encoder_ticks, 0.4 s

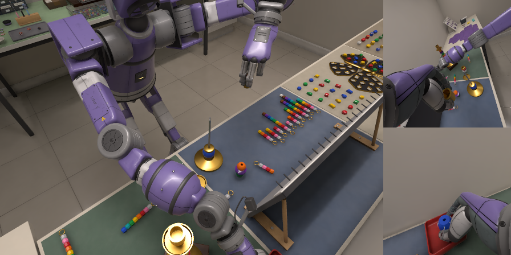R joints 99 13 -63 37 29 -31 91, 829 -114 33, 48 51 -72, 79 -61 9, 23, tips 15 20 124, 15 71 126, 7 44 63, -10 43 56. L joints 141 56 -79 110 110 -74 -2, 471 129 286, 0 0 -100, -51 86 0, 22, tips 14 -28 124, 24 -64 125, 6 -64 125, -11 -43 56. Torso joints 342. Base. Camera 797 -315 666, -54 40 -74, 62 78 -3
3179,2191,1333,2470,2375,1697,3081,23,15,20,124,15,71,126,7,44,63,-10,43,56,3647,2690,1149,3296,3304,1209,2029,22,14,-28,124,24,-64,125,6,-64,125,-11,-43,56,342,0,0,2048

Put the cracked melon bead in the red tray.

3175,2183,1334,2450,2373,1712,3078,8,16,32,122,16,58,123,7,44,63,-10,42,56,3647,2690,1149,3296,3305,1208,2029,7,16,-37,122,23,-59,124,7,-60,123,-11,-43,56,342,0,0,2048
